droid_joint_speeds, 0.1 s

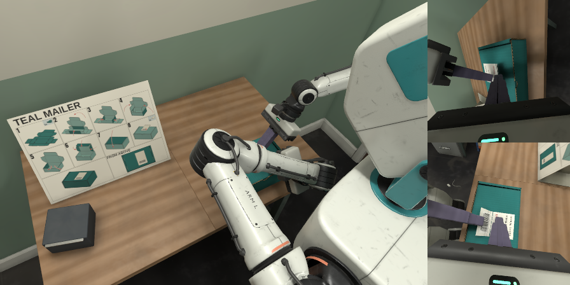R joints 99 51 -112 114 101 -45 -23, 437 -97 103, 10 49 -87, 98 -19 0, 0. L joints 96 -9 -113 118 45 -90 35, 381 -90 108, 69 -13 -71, -69 13 -71, 0. Torso joints 363. Base. Camera 93 413 890, 46 -42 -78, -63 -77 4

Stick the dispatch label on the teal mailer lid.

[-0.13, -0.03, -0.05, -0.03, -0.12, 0.11, 0.02, 1.00, 0.00, 0.01, 0.00, 0.00, 0.00, 0.01, 0.00, 1.00, 0.000, 0.000, 0.000, 0.00]
